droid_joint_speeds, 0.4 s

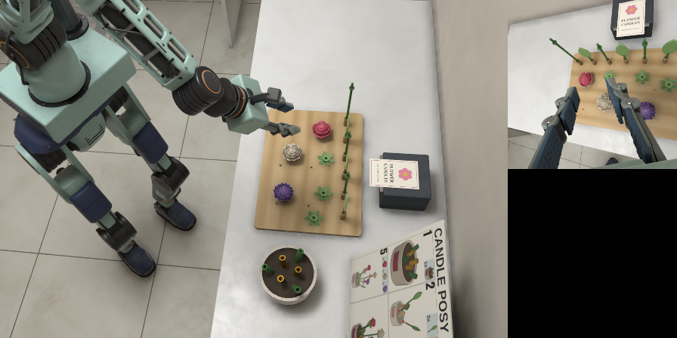R joints -7 24 1 113 61 38 92, 534 226 258, 24 58 -78, 77 -60 -22, 44. Torso joints 420. Camera 916 -268 1162, -35 34 -87, 78 62 -7

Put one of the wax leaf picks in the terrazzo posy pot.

[-0.58, 0.43, -0.20, -0.34, -0.08, -0.77, 0.69, 0.68, 0.000]
